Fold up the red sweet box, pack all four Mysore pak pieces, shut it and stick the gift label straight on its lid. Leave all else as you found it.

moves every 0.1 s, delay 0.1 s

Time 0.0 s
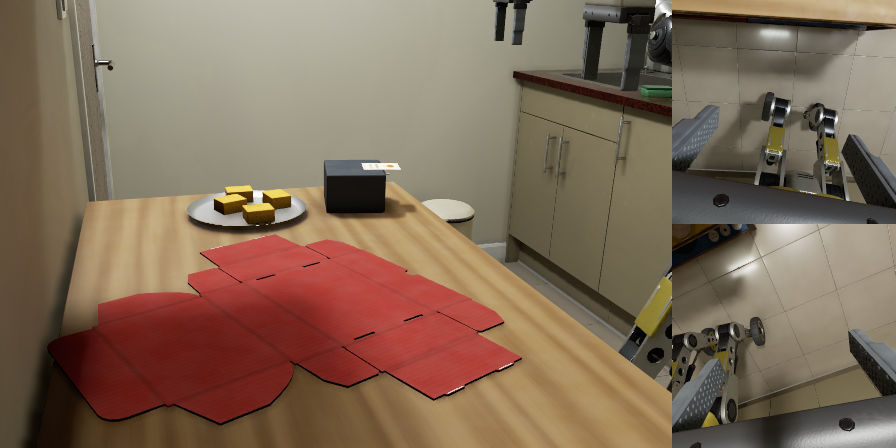C519 R596529652500600500490500599110e664491668 L597531499500600500490500599110e637488441

hold
R500497500 L500497500
R500490500e500491500 L500490500e500491500
R500483500e500482500 L500483500e500482500
R500480500e500478501 L500480500e500478500
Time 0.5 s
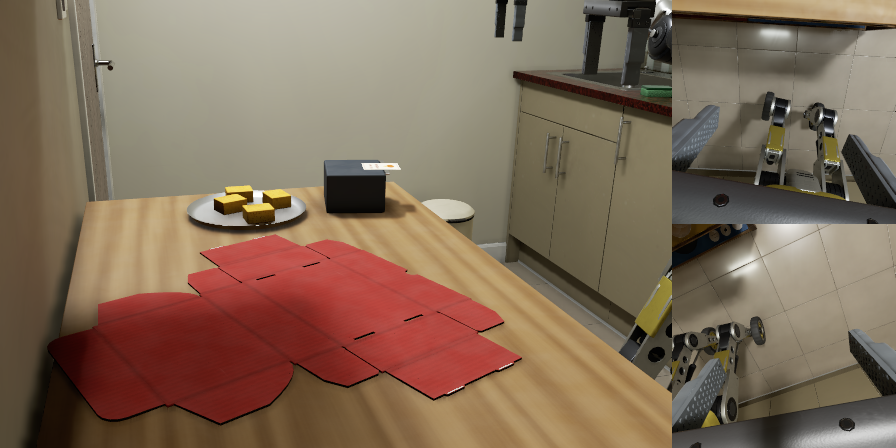C519 R596526652500600500490500599110e664490668 L597528499500600500490500599110e638487441

R500483500e500481501 L500483500e500481499
R500489500e500488501 L500489500e500488500
hold
hold
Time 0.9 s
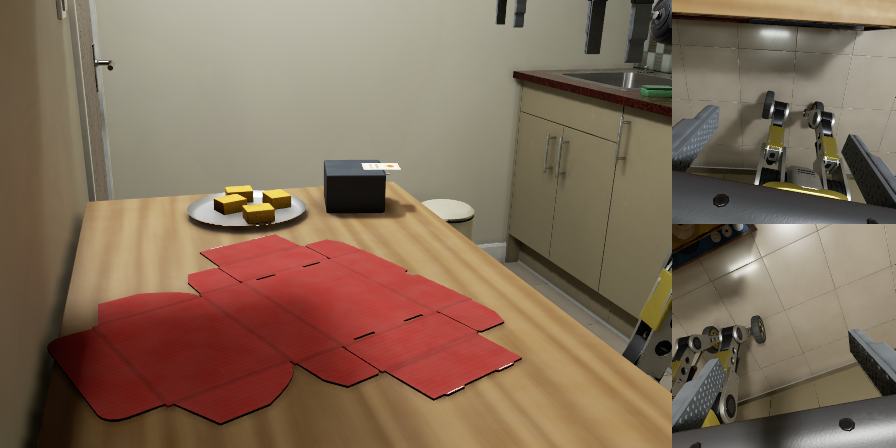C519 R596520652500600500490500599110e664482668 L597522499500600500490500599110e637479441

hold
hold
hold
B503500504
B513500515
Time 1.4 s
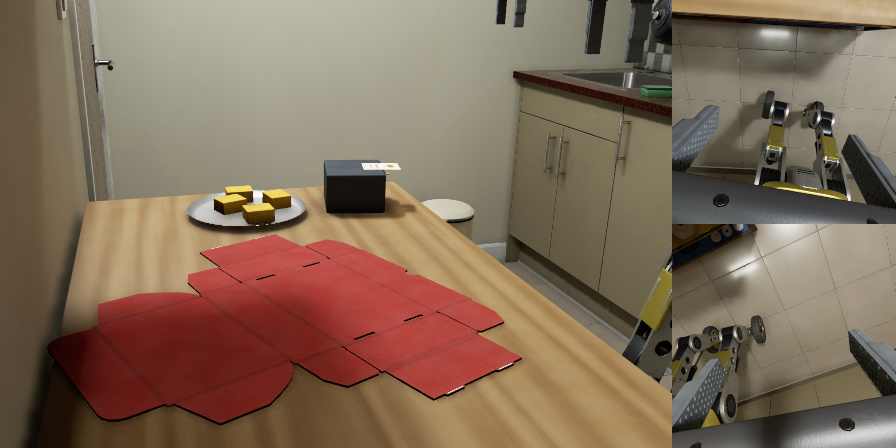C519 R596520652500600500490500599110e664482668 L597522499500600500490500599110e637479441

B528501531
R496501499 B542502546
R496501498 L497502498 B553503558
R498500498 B559503566
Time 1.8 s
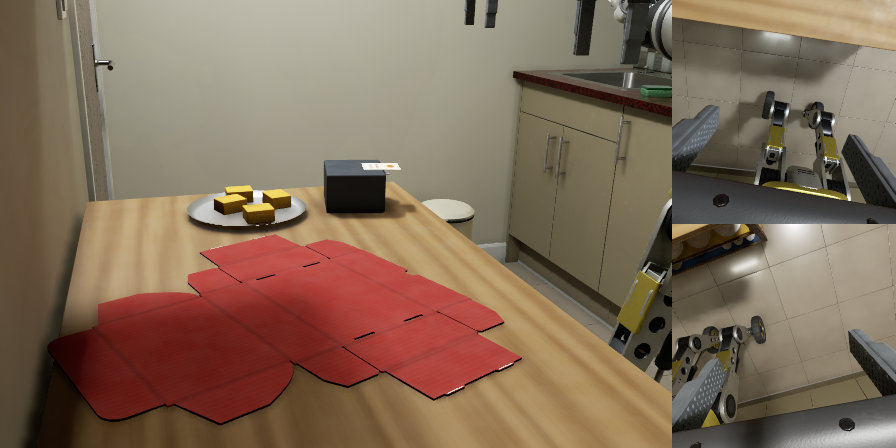C519 R572520640500600500480500598110e644482665 L589522488500600500480500598110e636479436

B562504570
L500500499 B560504568
B555503562
B546502552
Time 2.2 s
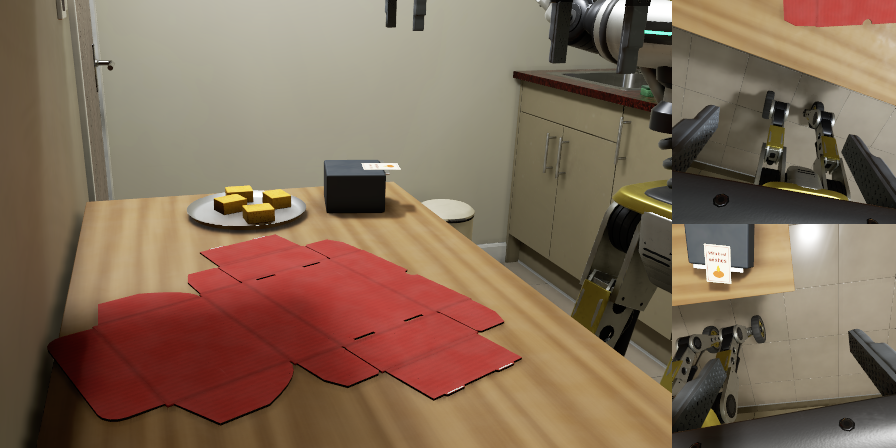C519 R530520610500600500461500592110e596482649 L577522465500600500460500592110e634479423

B534501539
B520501523
R502499502
R503499503 L501499502
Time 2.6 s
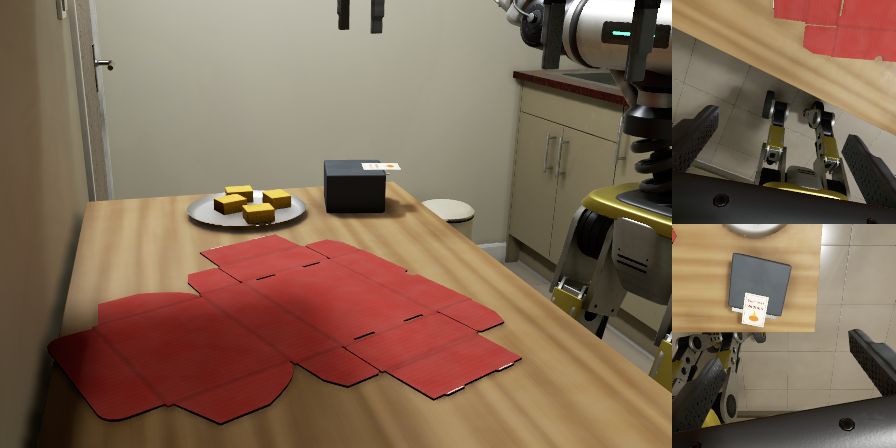C519 R512520592500600500451500587110e569482635 L574523452500600500451500587110e635479415

L501499502
hold
hold
hold
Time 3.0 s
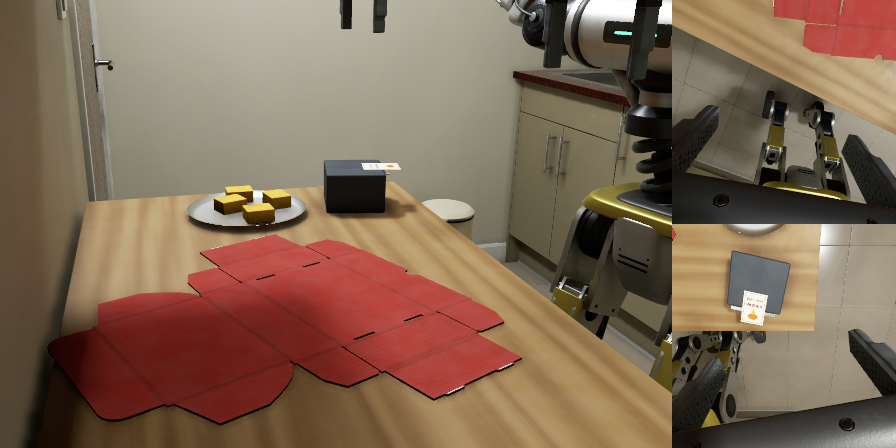C519 R513520593500600500452500588110e570482635 L574522453500600500452500587110e635479415

hold
hold
R498505493 L494506508514488500500
R495510487500499500500 L487511517529475500500
R494512483 L482509517535469499500
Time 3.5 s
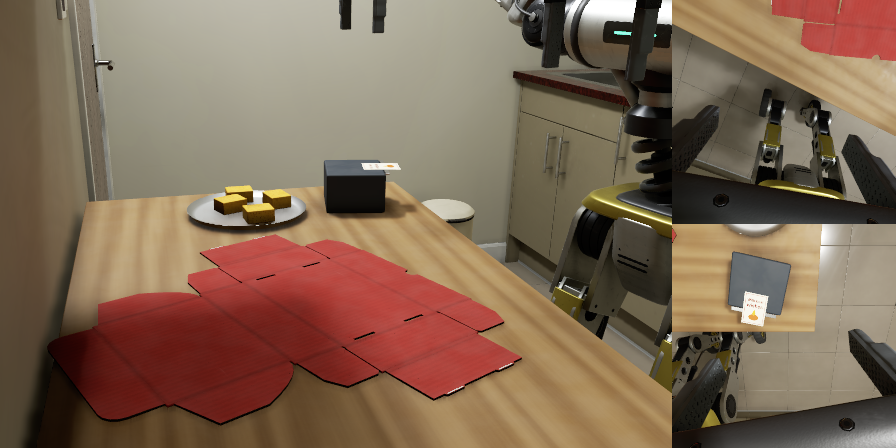C519 R513520593500600500452500588110e569482635 L573523454499600507446494584110e635480414

R494512483500499500500 L480503515534468498500
R495512484 L479497513533468496500e511519490
R494513484500499500500 L476494508533467494500
R494513484500499500500 L474491502533467493500
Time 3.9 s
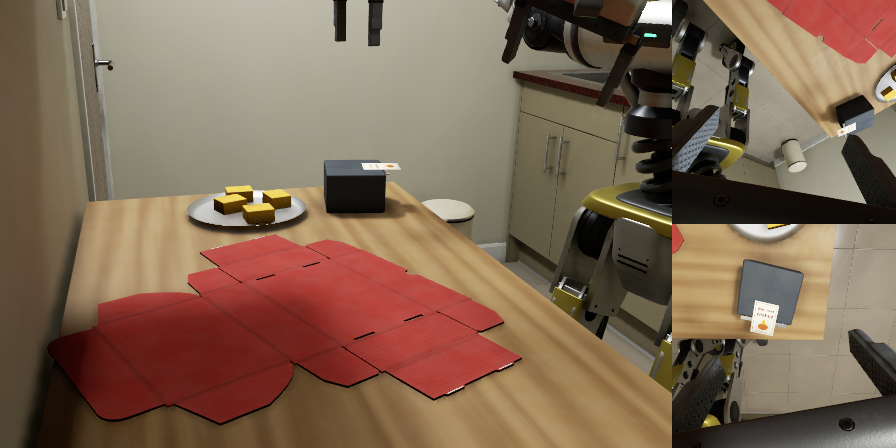C519 R511525585500600500450500587110e565480631 L565525461488585552416464539110e639490409

R494512484 L473489496532468492500
R495511484499498500500 L472487490532469490500
R495512484 L470487485532469489500
R494512484 L470487479533469489500e510513496
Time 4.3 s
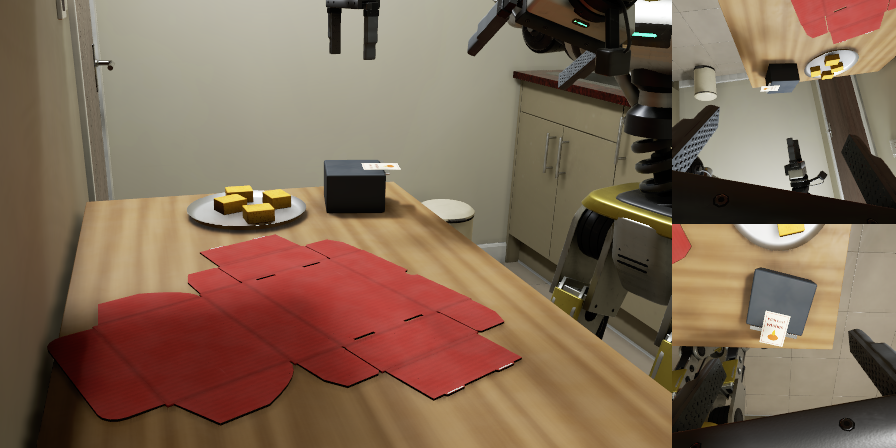C519 R508530579500600501449500586110e561478627 L555521460468560573407467486110e643499406

R494512484500499500500 L471488474533470488500e511510497
R494512484 L472490469533471488500
R495512484500499501500 L473491465533472487500
R495512484500499501500 L475494461533473487500
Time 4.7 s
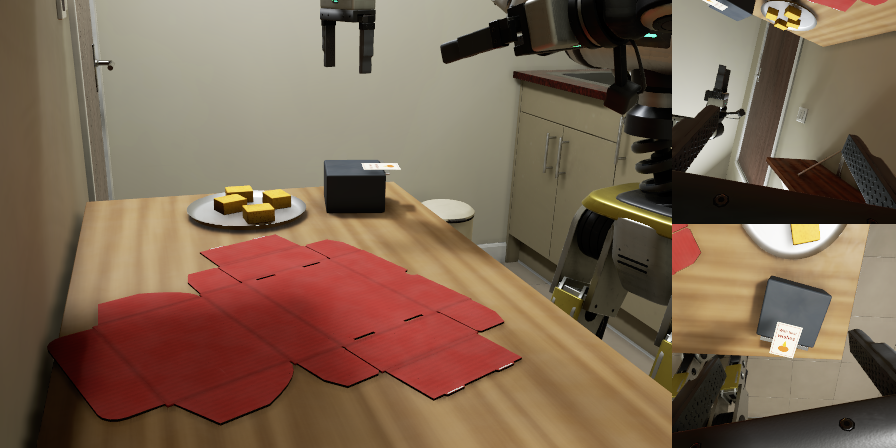C519 R506536572501600500447500585110e557476622 L541515449438527573425508434110e647504404

R494512484500499500500 L477497458533473488500
R494512484499499500500 L478501454535473487500
R494512484499499500500 L480504450538473487500
R494512484500499500500 L484508450537474488500
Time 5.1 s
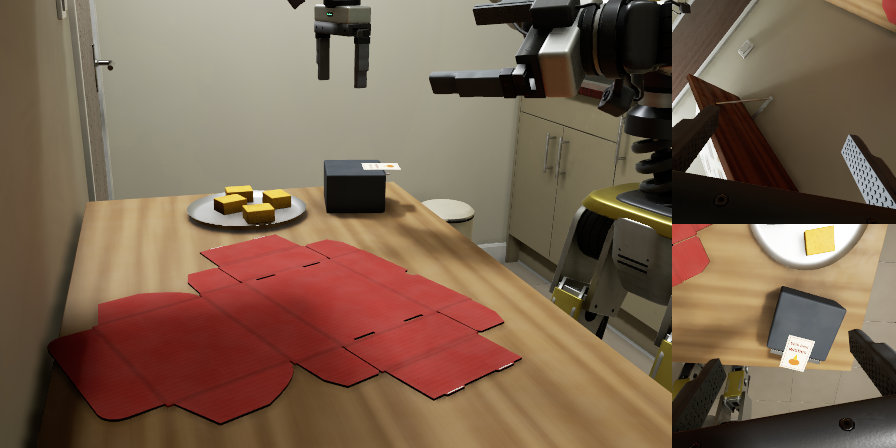C519 R504541565500600500446500584110e552474617 L531514431415509552460556427110e650508403

R494512484500499500500 L487512452535475489500
R495512484 L490516453536475489500
R495512484500499500500 L492520453538475489500
R494512484500498500500 L495525456539475489500
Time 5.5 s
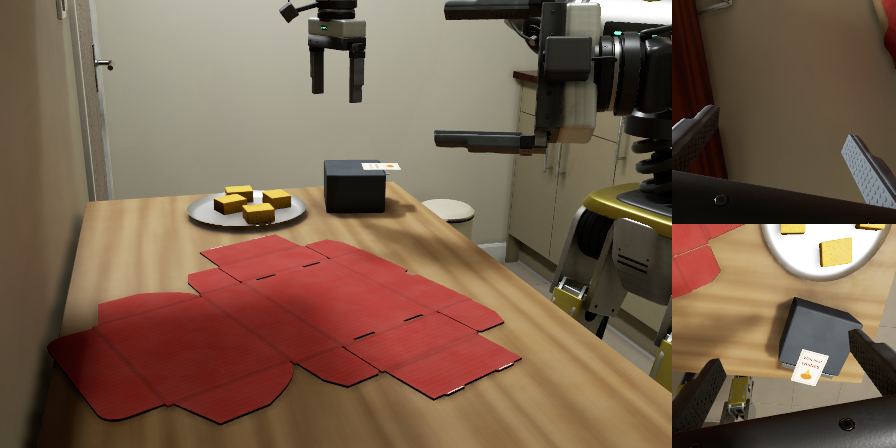C519 R501546558500600500445500584110e548474610 L526519410402504520495592461110e651512403

R494512484 L498529460539475490500
R494512484 L501532466538476491500
R495512484500499501500e489505487 L503534471537476491500
R495512484e488509490 L504535478536476491500
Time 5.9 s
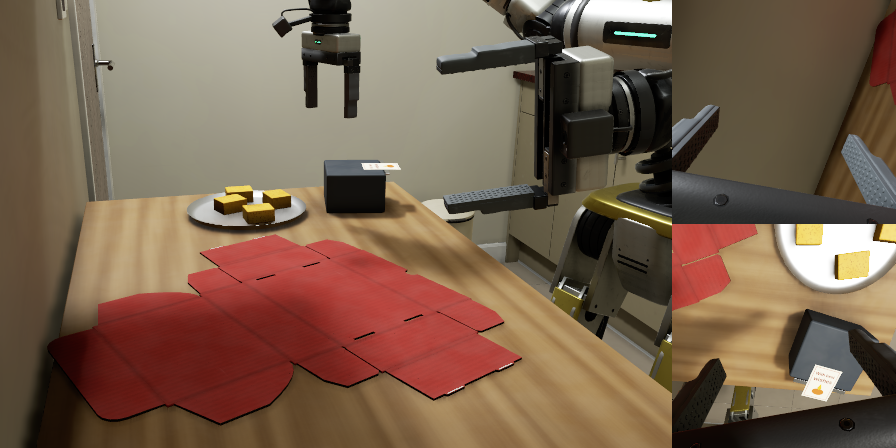C519 R499552551500600500444500583110e543474603 L525531392402515489513597520110e651516403

R494512484499499500500 L506537485536476491500
R494512484 L508540494537476490500
R494512484500499500500 L510542501538475489500
R494512484500498500500e490509486 L512543513538473488500
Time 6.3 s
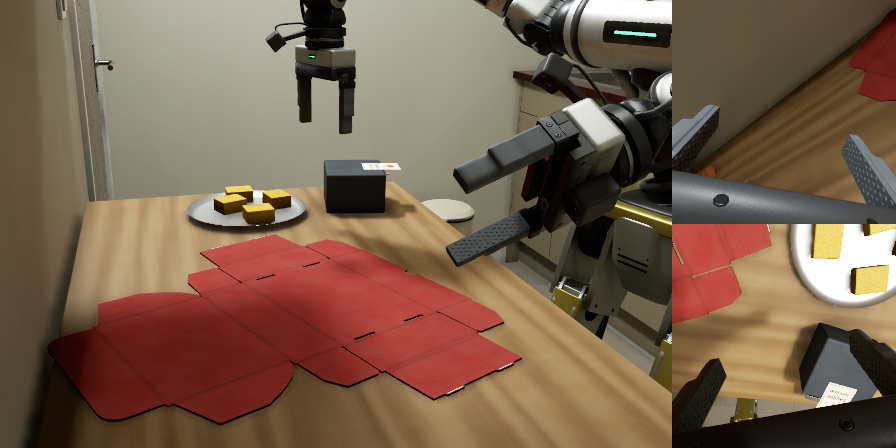C519 R497557544500600500442500582110e538478598 L527547386413539471507570571110e647520403

R494512484e489513489 L514543523537472486500
R494513484500499500500e490512488 L515539536536473484500
R495512484 L518534545534475482500
R495512484500499500500 L521528554530476480500
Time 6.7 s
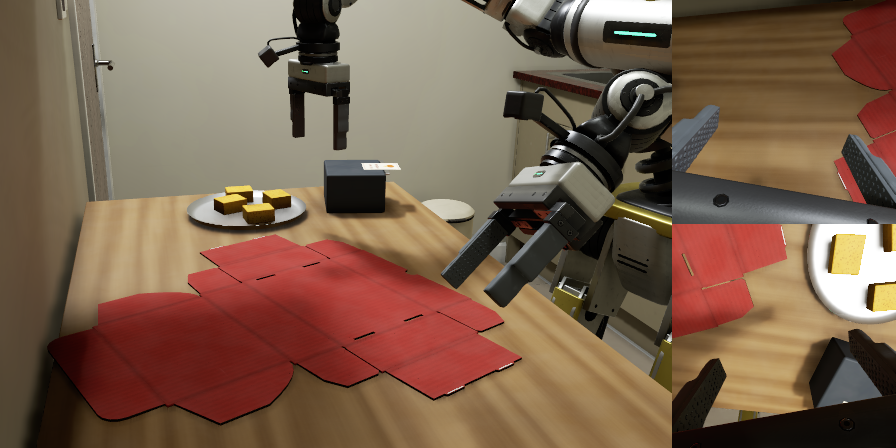C519 R494562537500600500441500580110e534482592 L533564395436571471482523596110e640522404

R494512484 L523521561526478478500
R494513484500499501500 L525512565522480477500
R494512484500498501500 L527505564518483476500
R495511484e493512486 L531497564513486475500e470494512
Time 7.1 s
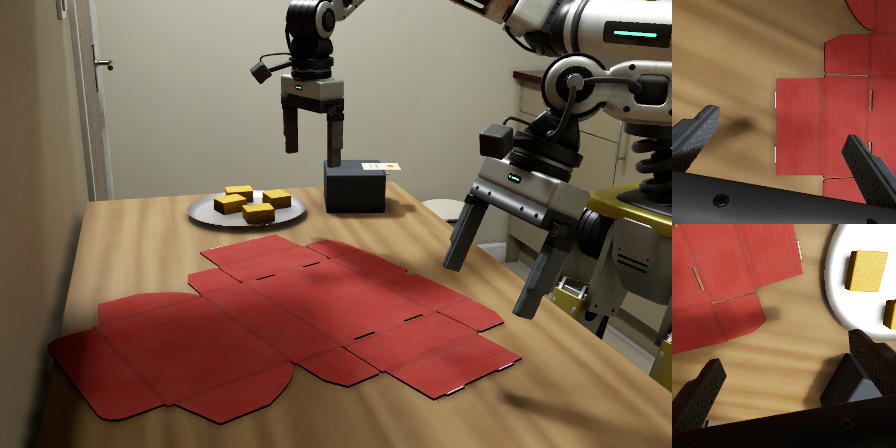C519 R492567530500600501440500580110e531485584 L542574420468594488453495588110e629523407

R495511485e493516491 L531492560509489476500e471492512
R497508491e495512495 L521492538505494485500
L508497513502498494500
R500499499
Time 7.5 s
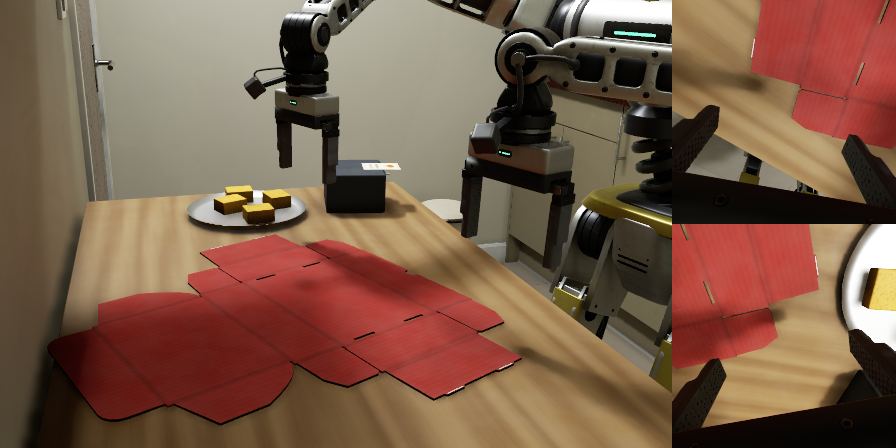C519 R490572524500600500439500579110e528490579 L553572443499600500438500579110e618521411

L499500499
hold
hold
hold
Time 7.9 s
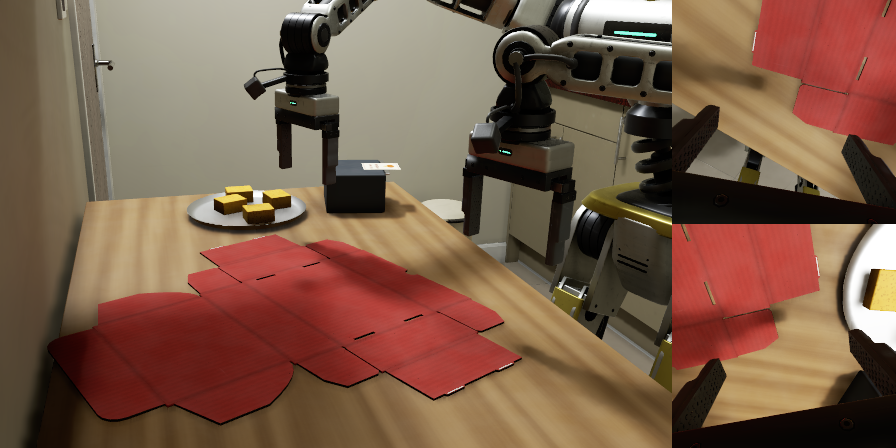C519 R490572524500600500439500579110e528490579 L554572444500600500438500578110e618521412

R499499502
R498497504499500500500
R496495507499501501500
R495493509499502502500e504491506
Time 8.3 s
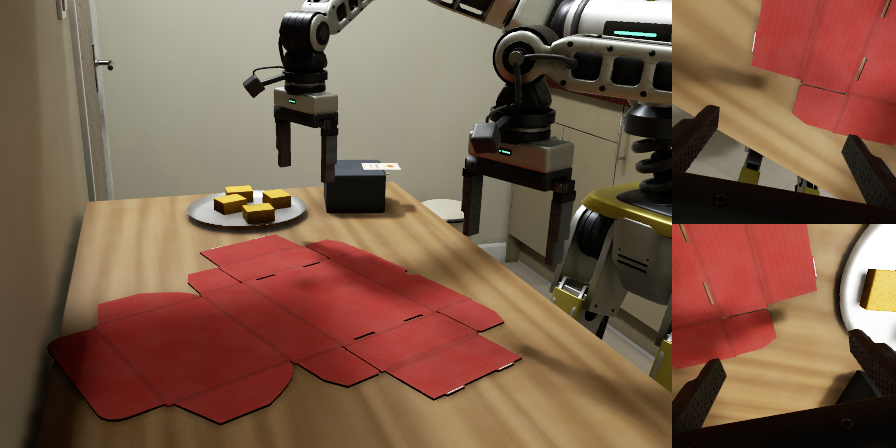C519 R490571525500600500439500579110e528490580 L554572444500600500438500579110e618521412

R494492512499503503500e506488507
R494490514499503503500e507488510
R493489517498504503500e507488513
R493487520498505504500e509486516
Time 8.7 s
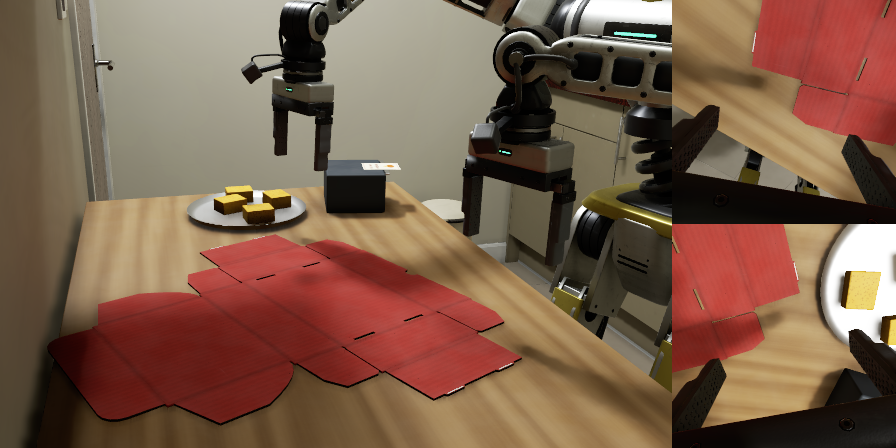C519 R487567530495600498442499581110e531486584 L554572443500600500438500578110e618521412

R493486523497505504500e511485518
R494485524496506504500e512486519
R494485526496507504500e514486521
R495486528495507504500e516486523
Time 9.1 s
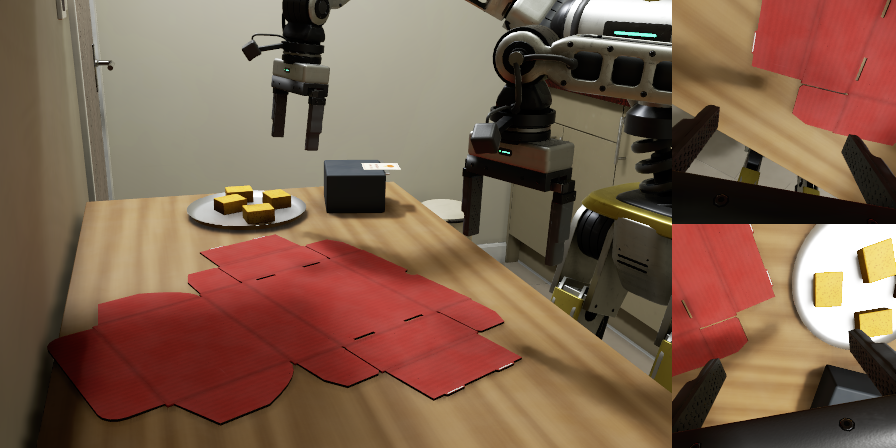C519 R484561540489599493449500586110e535480591 L554572443500600500438500579110e618521412

R498486529494507504500e518487525
R500487529493508503500e520489527
R502488528492509503500e521491528
R505490527490509503500e522493529
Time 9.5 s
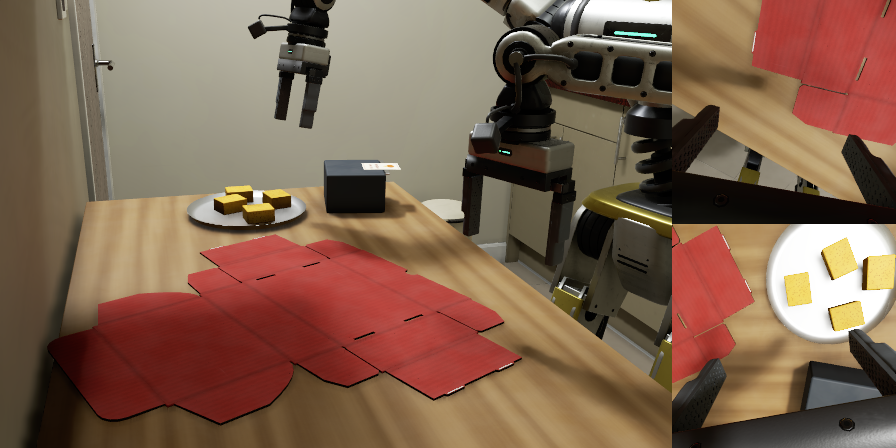C519 R483555552483597485459506591110e542475602 L554572443500600500438500579110e618521412

R508493525489510502500e524496529
R510495522488510502500e524500529
R511497517487509501500e524504530
R514499513485509501500e523507529
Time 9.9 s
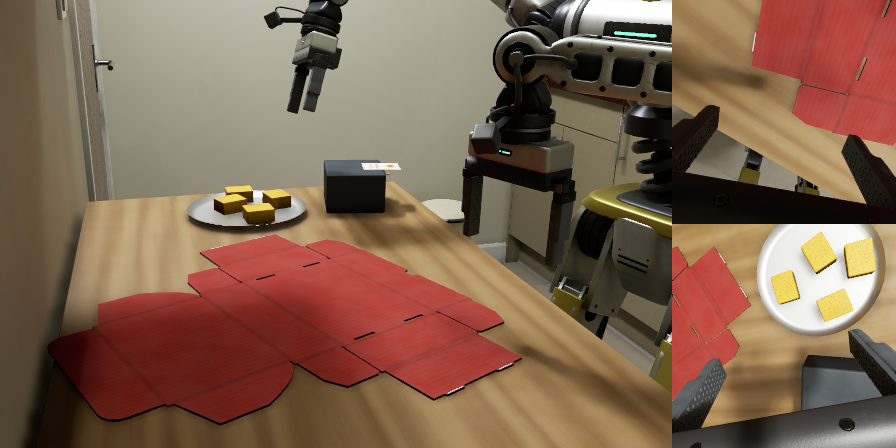C519 R486552562476593472472521594110e552473615 L554572443500600500438500579110e618521412

R516502508484509500500e523510528
R517503503483508500500e522514527
R515504500483507499500e519520527
R512507501485506498500e515528526
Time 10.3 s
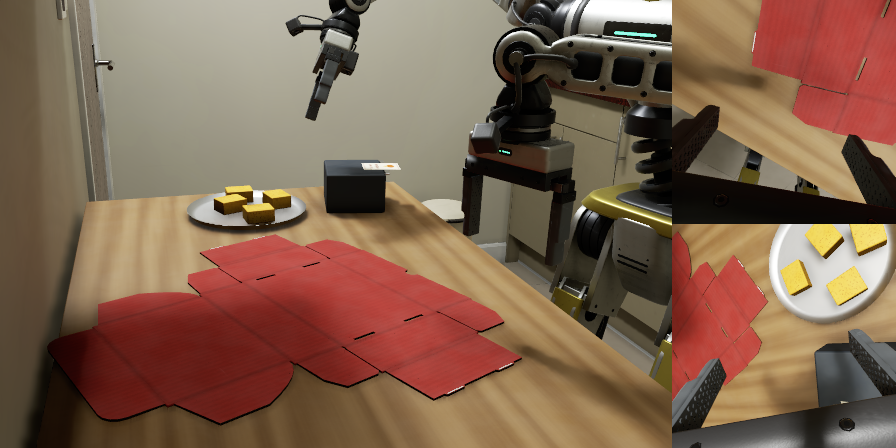C519 R493553565472584453483544588110e562477627 L554572443500600500438500579110e618521412

R507513505488504496500e509539525
R503520507492501494500e502547521
R500526504495498493500e494551514
R500531498498495492500e488553507
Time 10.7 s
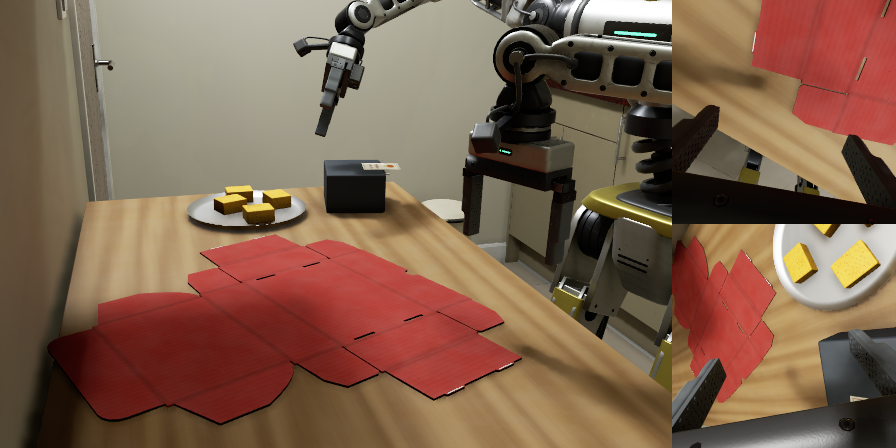C519 R496559567475577442491558581110e566493638 L554572444500600500438500579110e618521412

R501533490500492492500e482550499
R501532482501491492500
R502529476502489493500e475544486
R502525471504488494500e473537480
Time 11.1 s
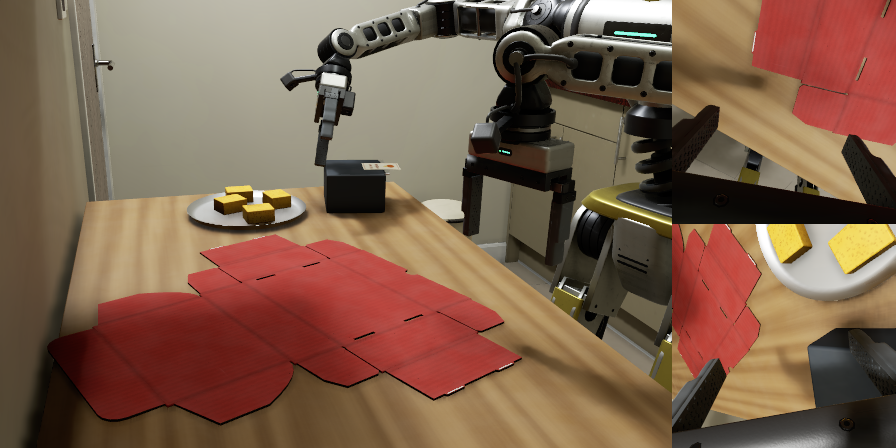C519 R496573562491579439488560579110e559514638 L554572443500600500438500578110e618521412

R503521467506486495500e470529474
R501517466508486497500e469522470
R500512466510486499500e470516467
R499507468511486500500e471510465
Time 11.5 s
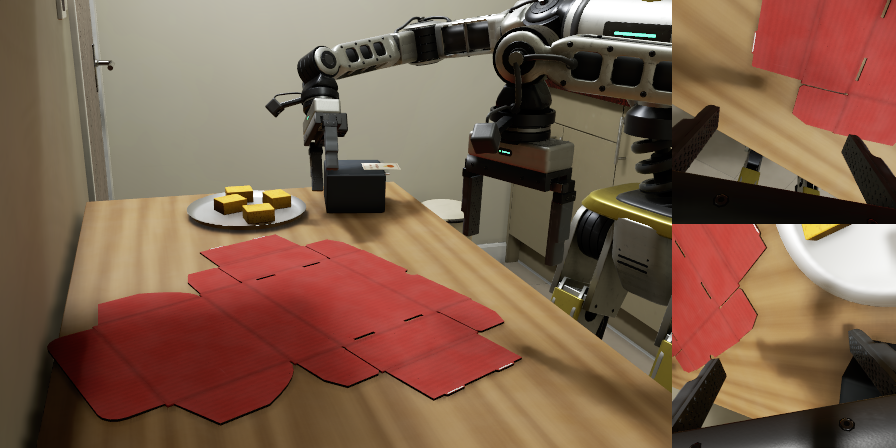C519 R497582548508585447475553581110e547528628 L554572443500600500438500578110e618521412

R499503470511487501500e473504465
R497500473512488503500e476499466
R495496476513489504500e478497465
R494493479513490505500e481493467
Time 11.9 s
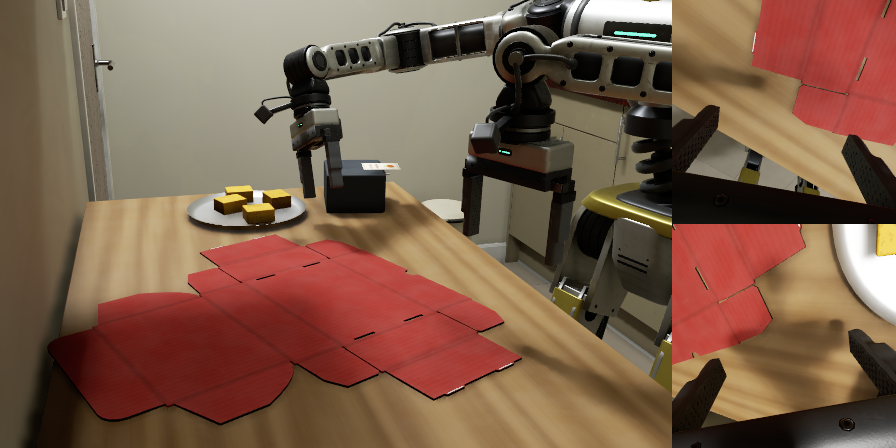C519 R496582536514593465458538583110e536530612 L554572443500600500438500579110e618521412

R494491482512491505500e483490468
R493489485511492506500e487488473
R493488487511493506500e489488474
R493487489510494506500e491487477
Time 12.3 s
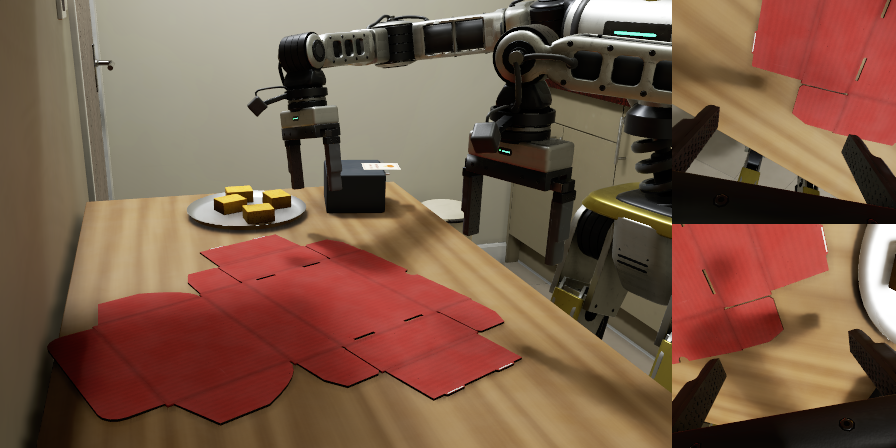C519 R493578529510598483445519581110e529526599 L553572443500600500438500579110e618521412

R494488491509496505500
R495489494508497505500
R495491495506498504500
R496493496504498503500
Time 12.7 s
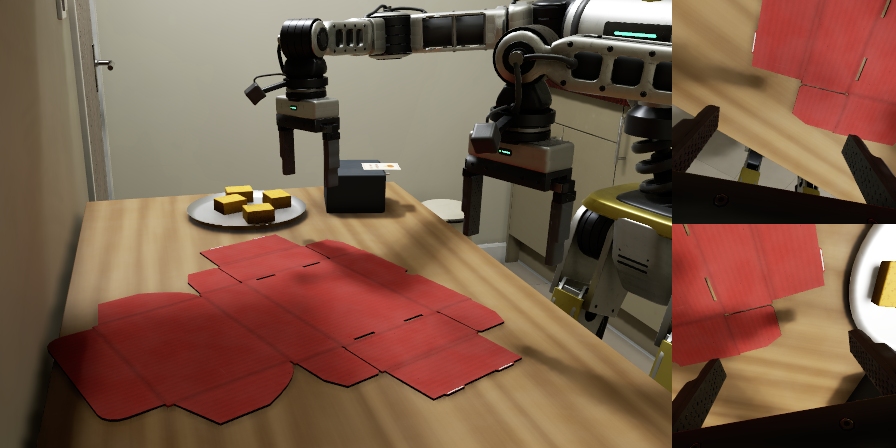C519 R491573525503600497440504580110e526521590 L554572443500600500438500579110e618521412

R498495498503499502500
hold
R500500500
hold
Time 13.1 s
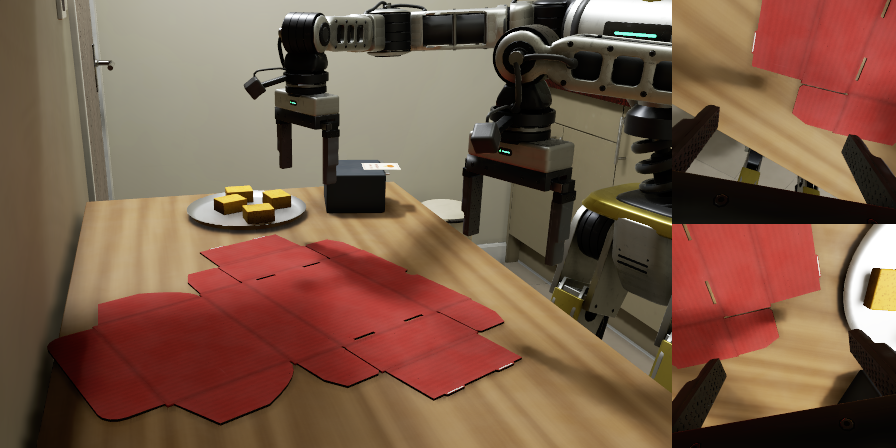C519 R490572524500600500439500579110e525520587 L554572443500600500438500579110e618521412

hold
R500516502500499500460 L501517502500500500460
R501533503500500500460 L501533503500500500460
R501542504500500500460e502514503 L501541503500501500460
R501540503500500500460 L500540503500501500460
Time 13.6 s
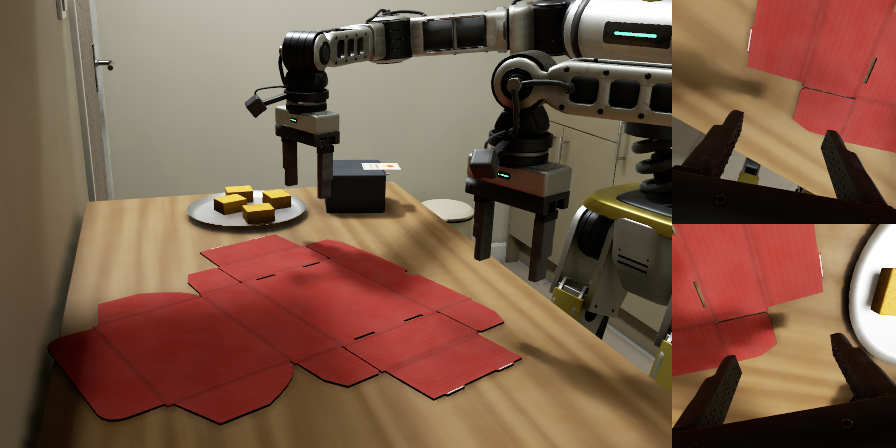C519 R491581525501600500438500579070e525523588 L554580444500600500438500579070e618524412

R501539503500500501460 L501540502500500500460
R501539501499500500460 L500539501500500500465
R500532500499500500470 L500532500
R500522500 L500522500
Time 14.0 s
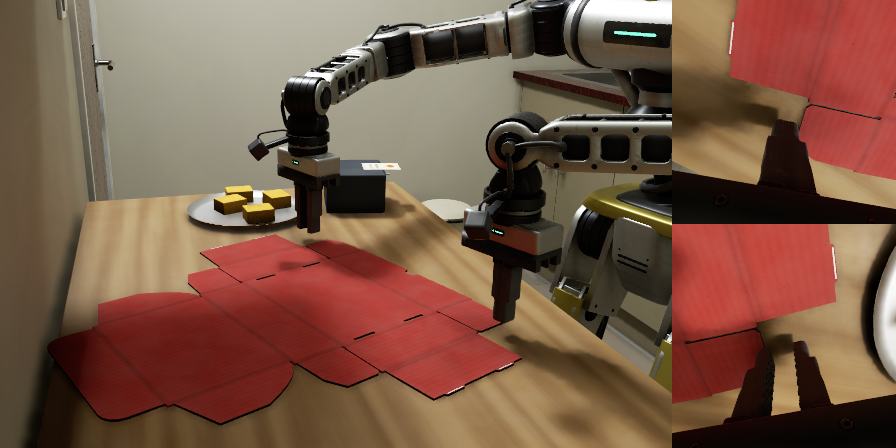C519 R491597526500600500438500579005e526529588 L554597445501600500439500579000e618532413

R500510500 L500511500
R500504500
hold
hold
R504503495 L497503505
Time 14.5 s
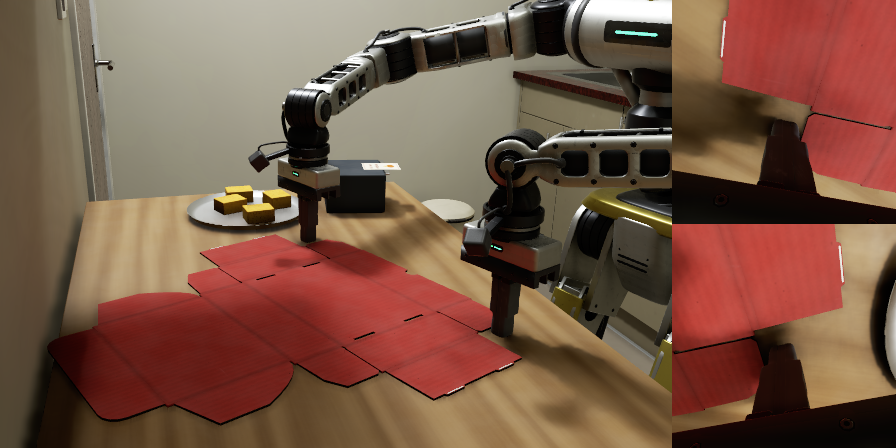C519 R491600526500600500438500579000e527532587 L554600445500600500439500579000e618534414

R507501491 L495501509
R507500490 L494500510
R504499495 L497499506
R502496497 L498496503
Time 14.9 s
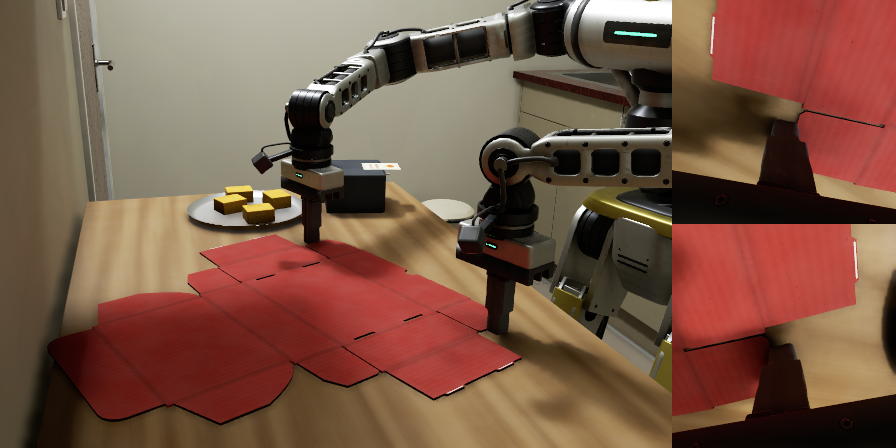C519 R492600524500600500438500579000e527532586 L553600447501600500439501579000e616535415

R502491497 L498492503501500501500
R503486496 L497486504
R504484495 L496483505e497490499
R505483493 L495482507
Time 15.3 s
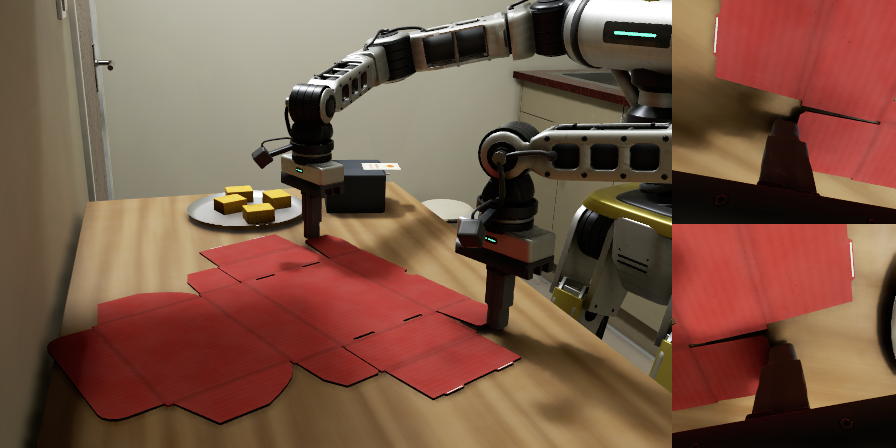C519 R492597524499600501438499579000e526531586 L553598447501600499438501579000e616534415

R506483491 L494483509
R507485490e497491495 L493484510
R507488490498500498500 L493487510502500502500
R502496498490500492500 L499496502510500508500
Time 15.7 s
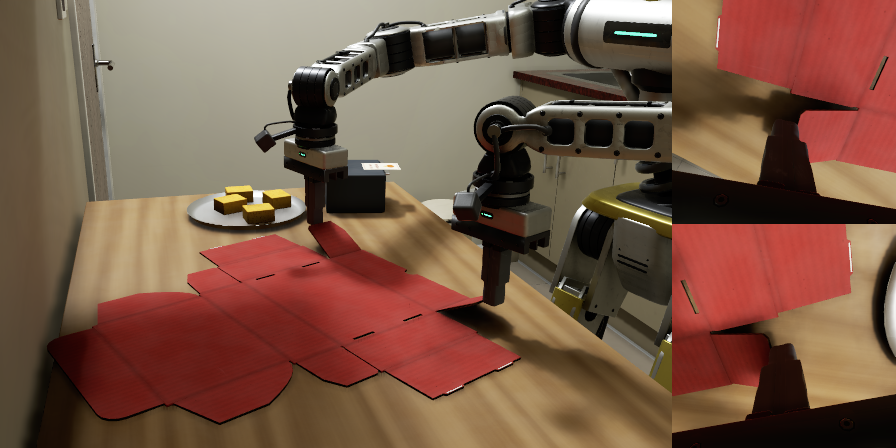C519 R494591522499600501439499579000e526528586 L551591449501600499438501579000e614530415

R495506507481499486500 L506506493519501514500
R491521511477500483500 L509521489523500517500
R492529509478500484500 L507529490522500517500
R496523505486500490500 L504523494514500511500
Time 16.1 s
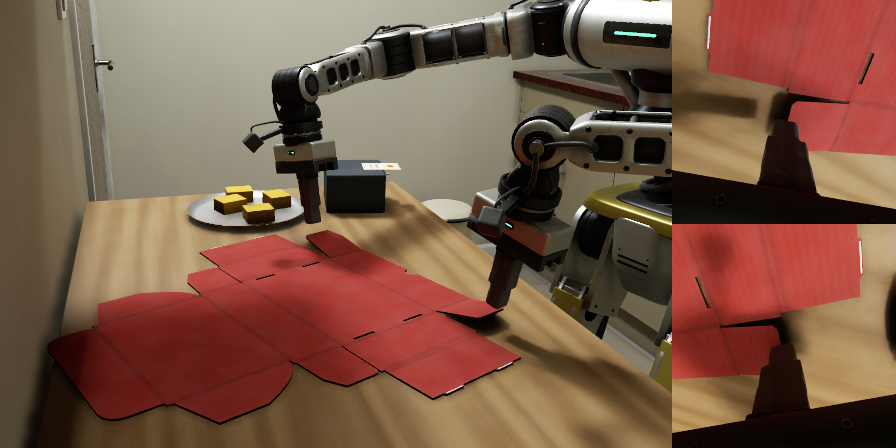C519 R493593524516596479441526576000e528531592 L552593447484596521441474576000e628534410

hold
R500500500
hold
hold
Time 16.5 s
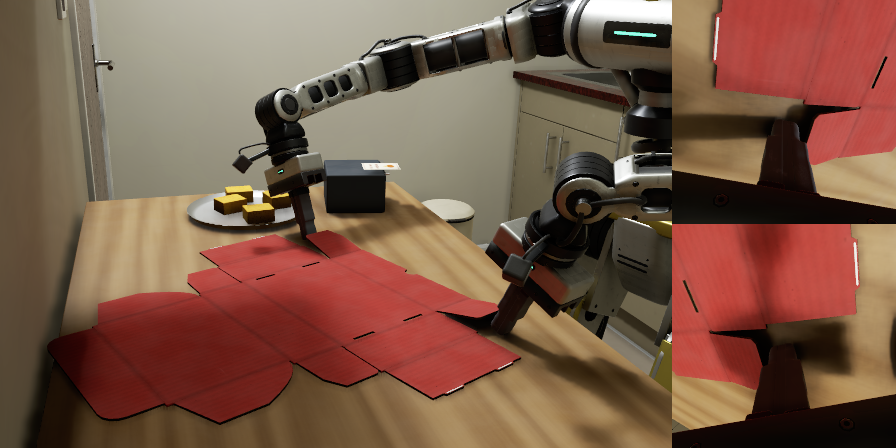C519 R492599525525591468444541572000e529536592 L554599446475591532444459572000e636538409

hold
R505495493499500498500 L494497508501500501500
R511491486497500497500 L488493515503500502500
R512485484497500498500 L487486516503500502500
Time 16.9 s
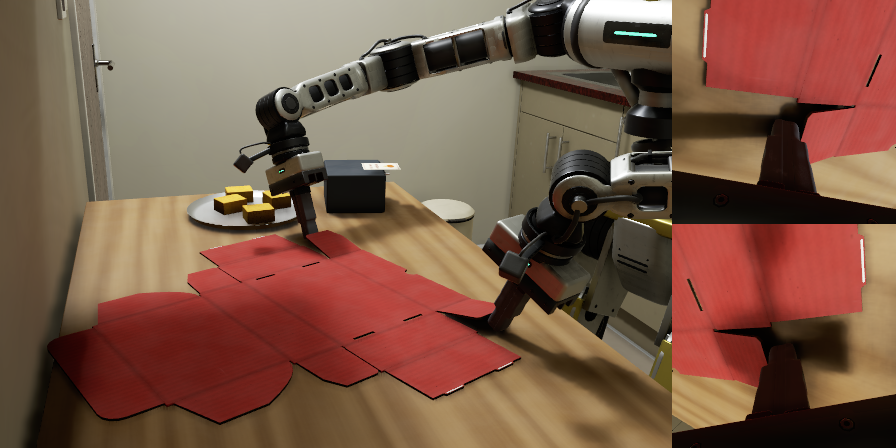C519 R493598523526591467444542571000e529536592 L552598448474591533444458572000e635539409

R514482483 L487480518e487494502
R516484478500499500500 L485481522500500500500e480493504
R512486483504500503500 L487485517496500497500e477493506
R513488483506500504500 L487488517494500496500e472493509
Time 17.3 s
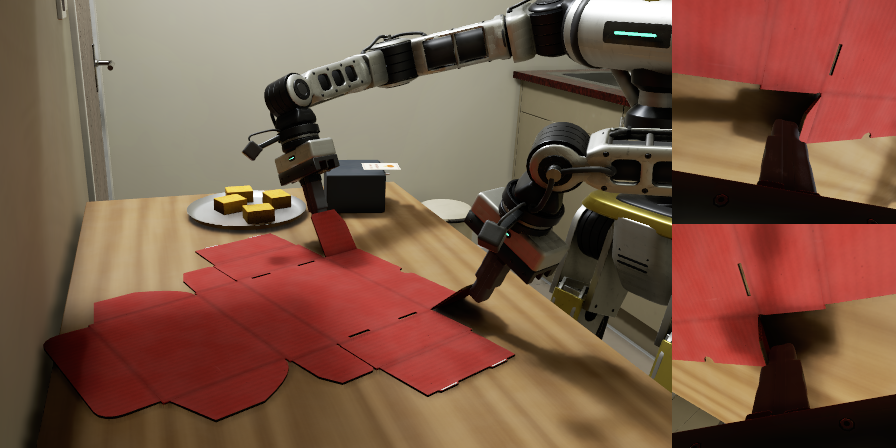C519 R498591517526590466444543571000e528534592 L547591454474590534444457571000e630537410

R513492484506500505500 L487491516493500495500
R508496489504500503500 L492495511
L497499504
hold
